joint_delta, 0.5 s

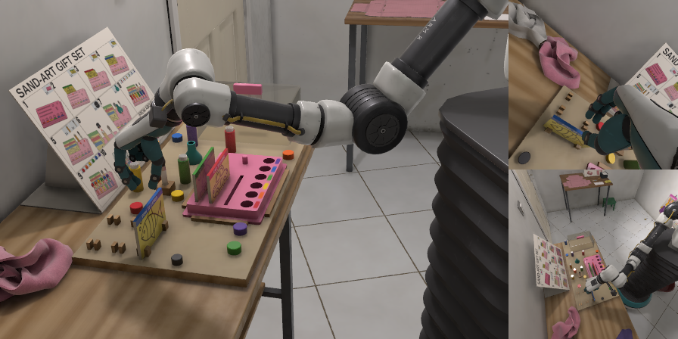R joints 34 1 76 -17 -78 28, 608 -293 986, 0 0 -100, 87 -50 0, 19, tips 15 30 125, 24 64 125, 6 64 125, -10 40 66, -22 39 59. Torso joints 452. Base. Camera 646 716 1541, -20 -85 -48, -96 26 -5

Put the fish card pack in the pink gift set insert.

R478498462491555524494t501506499i500498500m500498500r500500499l500500499 B500500500
